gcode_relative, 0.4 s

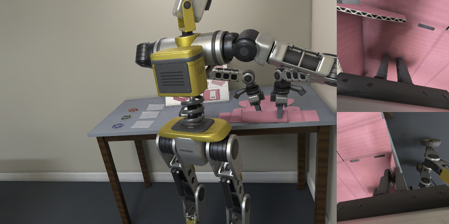R 326 -272 40, 12 12 -99, -97 -18 -14, 12. L 376 -171 16, 4 -21 -98, 98 19 0, 20. Base. Camera -883 -475 571, 77 53 -35, 50 -85 -17

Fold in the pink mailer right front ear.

T1 G91 G1 X-3.3 Y-2.1 Z30.5 A0.5 B0.2 C0.0 S25.0
